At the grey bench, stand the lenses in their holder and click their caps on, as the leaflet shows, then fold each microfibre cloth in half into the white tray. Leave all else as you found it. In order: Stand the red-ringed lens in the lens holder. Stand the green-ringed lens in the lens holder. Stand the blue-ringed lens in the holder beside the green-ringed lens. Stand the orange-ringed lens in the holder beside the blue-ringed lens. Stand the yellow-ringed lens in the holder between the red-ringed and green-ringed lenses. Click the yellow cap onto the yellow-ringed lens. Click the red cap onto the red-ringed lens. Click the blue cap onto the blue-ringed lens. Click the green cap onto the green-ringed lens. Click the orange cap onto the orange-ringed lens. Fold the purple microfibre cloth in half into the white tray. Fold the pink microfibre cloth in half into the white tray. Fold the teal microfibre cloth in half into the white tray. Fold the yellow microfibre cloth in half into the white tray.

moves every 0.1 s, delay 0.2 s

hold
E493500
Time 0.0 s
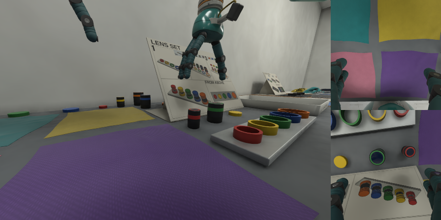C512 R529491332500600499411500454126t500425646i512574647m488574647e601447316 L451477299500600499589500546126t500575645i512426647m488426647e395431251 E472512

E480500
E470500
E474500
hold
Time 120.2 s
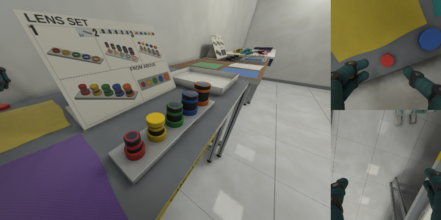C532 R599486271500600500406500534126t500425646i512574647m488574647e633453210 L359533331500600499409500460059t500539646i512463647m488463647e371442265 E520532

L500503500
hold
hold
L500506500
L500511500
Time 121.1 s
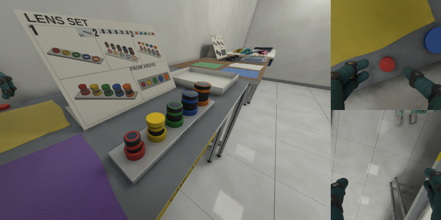C532 R599486271500600500406500534126t500425646i512574647m488574647e633453210 L359538332500600499408500460059t500539646i512463647m488463647e373443268 E520532

L499504501
L498508502
L498510502
L498511502
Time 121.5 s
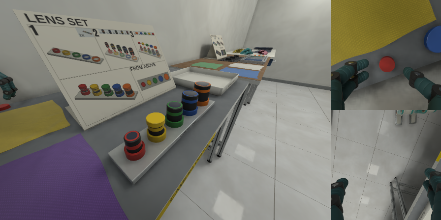C532 R599486271500600500406500534126t500425646i512574647m488574647e633454210 L359540332500600499408500460059t500539646i512463647m488463647e373443269 E520532

L499511501
L500510500
L500509500
L500508500
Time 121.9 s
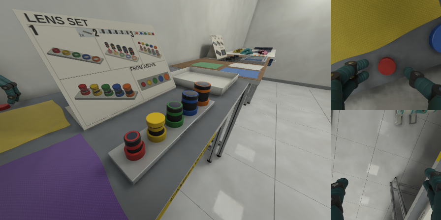C532 R599486271500600500406500534126t500425646i512574647m488574647e633453210 L358544332500600499408500460059t500539646i512463647m488463647e375444272 E520532

L500506500
L500504500
L500503500
L500502500
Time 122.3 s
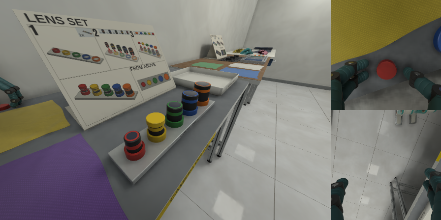C532 R599486271500600500406500534126t500425646i512574647m488574647e633453210 L358547332500600499408500460059t500539646i512463647m488463647e375445274 E520532

L500503500i500499500
hold
hold
Lt500495500i500505500m500505500
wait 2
Lt500495500i500505500m500505500
Lt500495500i500505500m500505500
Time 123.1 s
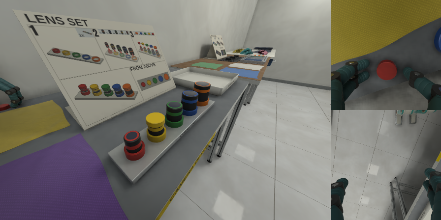C532 R599486271500600500406500534126t500425646i512574647m488574647e633454210 L358547332500600500408500460054t500537646i512466647m488466647e375445274 E520532

Lt500495500i500505500m500505500
Lt500494500i500505500m500505500
Li500505500m500505500
L500503500i500506500m500505500
Lt500494500m500506500
Li500506500
Lt500494500i500506500m500506500
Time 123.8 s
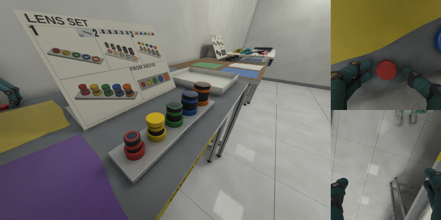C532 R599486271500600500406500534126t500425646i512574647m488574647e633454210 L358547332500600499408500460049t500535646i512470647m488469647e375445274 E520532

Lt500494500i500506500m500506500
Lt500493499i500506499m500506499
Lt500493499i500507499m500506500
Lt500493499m500505500
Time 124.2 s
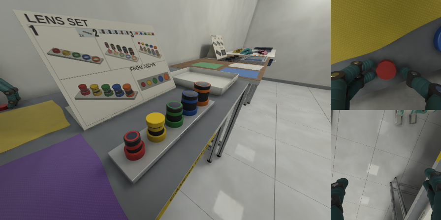C532 R599486271500600500406500534126t500425646i512574647m488574647e633454210 L358547332500600499408500460043t500533646i512472647m488475647e375445274 E520532

Li500505500m500505500
Lt500494500i500505500m500505500
Lt500494500i500505500m500505500
Li500505500m500506500
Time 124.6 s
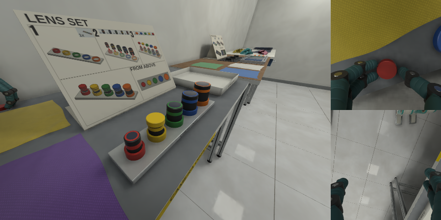C532 R599486271500600500406500534126t500425646i512574647m488574647e633454210 L358547332500600499408500460034t500530646i512478646m488480647e375445274 E520532

Lt500498499i500501500m500506500
Lm500506499
Lt500496499i500502499m500502499
Lt500491498i500505498m500503498
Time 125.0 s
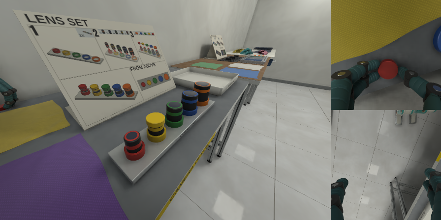C532 R599486271500600500406500534126t500425646i512574647m488574647e633454210 L358547333500600499408500460030t500529646i512482647m488483647e375445274 E520532

Lt500488497i500507498m500505498
Lm500507498
hold
hold
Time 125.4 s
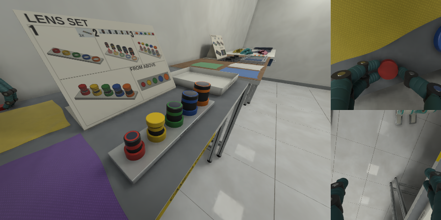C532 R599486271500600500406500534126t500425646i512574647m488574647e633454210 L358547332500600499408500460028t500528645i512482646m488483646e375445274 E520532

L501497500
L501492500
L500487500
L500486499
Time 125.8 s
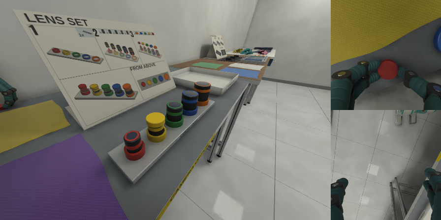C532 R599486271500600500406500534126t500425646i512574647m488574647e633453210 L358546333500600499408500460028t500527645i512482647m488483647e375445273 E520532

L501485499
L502483499
L502477498500501500500
L504470496500502500500
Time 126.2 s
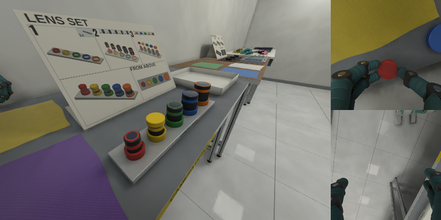C532 R599486271500600500406500534126t500425646i512574647m488574647e633453210 L358540332500600499408500460028t500527645i512482647m488483647e374444270 E520532

L509466491500503500500
L516465487500504500500
L523469483500507500500
L528474479499510500500
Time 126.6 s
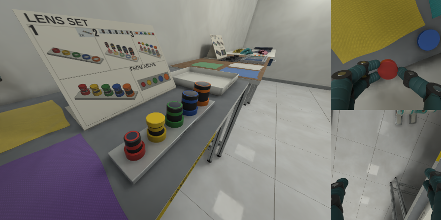C532 R599486271500600500406500534126t500425646i512574647m488574647e633453210 L362526329500600500407500463028t500527645i512482647m488483647e370442261 E520532

L531479477499511500500
L532482477500510500500
L532483476500510500500
L532483476499510499500
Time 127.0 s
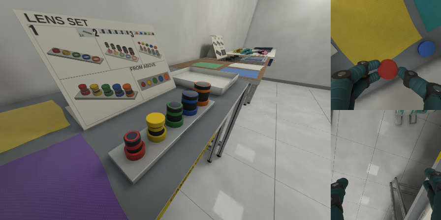C532 R599486271500600500406500534126t500425646i512574647m488574647e633454210 L374515320500600500403500477028t500527645i512482647m488483647e367440249 E520532

L532483476499510499500
L533483476499510500500t500491498i500508497
L533483476499510500500e498503488
L534484477499510499500e498505491
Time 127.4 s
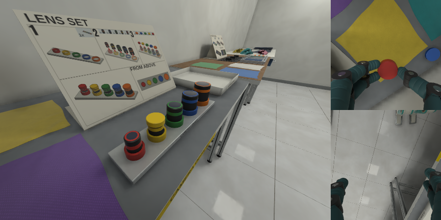C532 R599486271500600500406500534126t500425646i512574647m488574647e633453210 L391506308499600500400499494028t500527645i512482647m488483647e366439238 E520532

L536485481500510499500e499503497
L539488484500510499500e500501506
L541490490499512499500e501499517
L542493495499514500500e503497527
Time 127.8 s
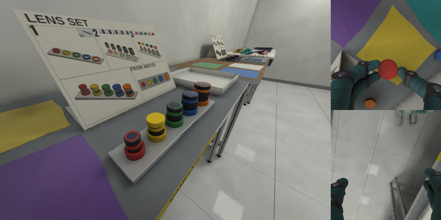C532 R599486271500600500406500534126t500425646i512574647m488574647e633454210 L404500300500600500400500508028t500528645i512483646m488484647e366441236 E520532

L543497500500514500500e505496534
L544499503500513499500e508495539
L544500504499513499500
L544500504499514500500
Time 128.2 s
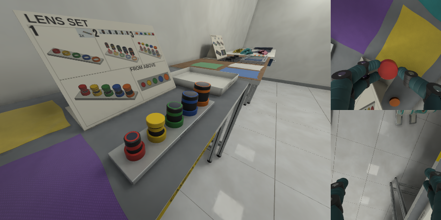C532 R599486271500600500406500534126t500425646i512574647m488574647e633454210 L423498298500600500404500528028t500528645i512483646m488484647e367440246 E520532

L545501504500514500500
L544502503500513499500
L543504499500513499500
L543506495500514499500
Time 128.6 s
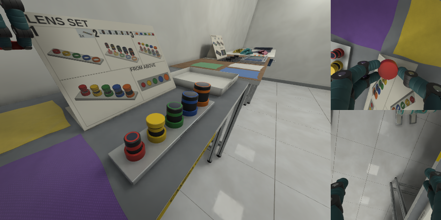C532 R599487271500600500406500534126t500425646i512574647m488574647e633454210 L443499300499600499412500547028t500528646i512483646m488484647e374437266 E520532

L542510491500515499500
L540512488500515500500
L539514485500515500500e534497533
L538515483500515499500
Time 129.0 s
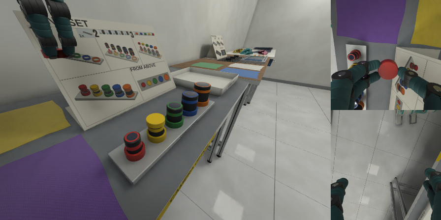C532 R599487271500600500406500534126t500425646i512574647m488574647e633454210 L462502297500600499424500565028t500528646i512483646m488484647e386436284 E520532

L537515482501514499500
L535515483500514499500
L529514486500514499500
L522513489500512500500
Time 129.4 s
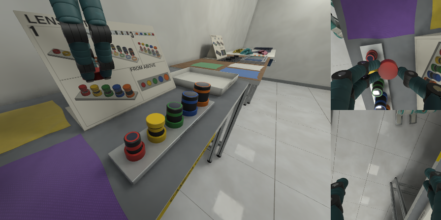C532 R599487271500600500406500534126t500425646i512574647m488574647e633454210 L480509289500600500443500582028t500528646i512483646m488484647e408437302 E520532

L516513492500507500500
L511512494500503499500
L507513495
L505514496
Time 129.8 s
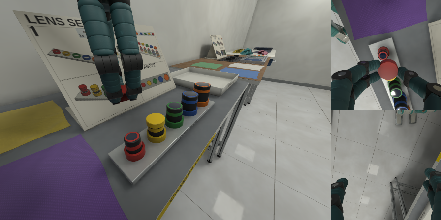C532 R599487271500600500406500534126t500425646i512574647m488574647e633454210 L488515285500600500453500588028t500528646i512483646m488484647e418440308 E520532

L502516498
L500516499e506506502
L499515499
L499513499
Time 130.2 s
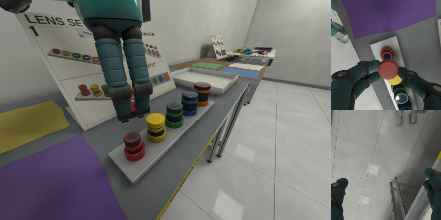C532 R599487271500600500406500534126t500425646i512574647m488574647e633454210 L489521284500600500453501588028t500528646i512483646m488484647e421444309 E520532

L499508499
hold
hold
L500503500
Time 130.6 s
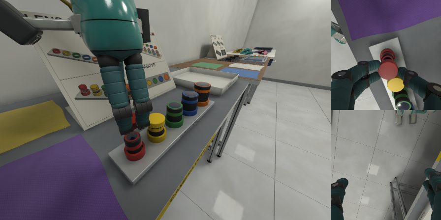C532 R599487271500600500406500534126t500425646i512574647m488574647e633454210 L489525283501600500453501588028t500528646i512483646m488484647e421446310 E520532

L499507499
L499510499
L499510500
L500509500
L500508500
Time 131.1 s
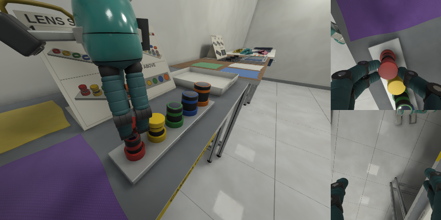C532 R599487271500600500406500534126t500425646i512574647m488574647e633454210 L488528283501600500453501588028t500528646i512483646m488484647e422448310 E520532

L500507500
L500505500
L500504500
L500503500
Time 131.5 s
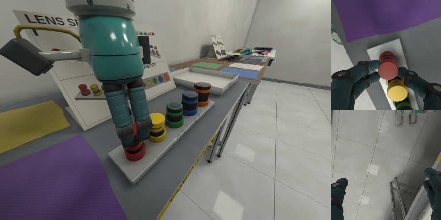C532 R599487271500600500406500534126t500425646i512574647m488574647e633454210 L488532283500600500453501588028t500528646i512483646m488484647e422450311 E520532

L500503500
L500504500
hold
hold
